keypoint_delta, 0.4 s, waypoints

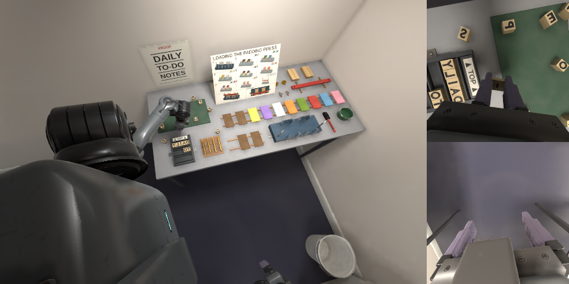R 219 783 -265, 0 100 0, 41 0 -91, 94. L -204 872 440, -29 96 5, 15 -1 99, 25. Base. Head 66 69. Camera 1739, 0 93 36, 100 0 0

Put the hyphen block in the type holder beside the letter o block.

R500500500 L511503401487500466511499487 B500500500
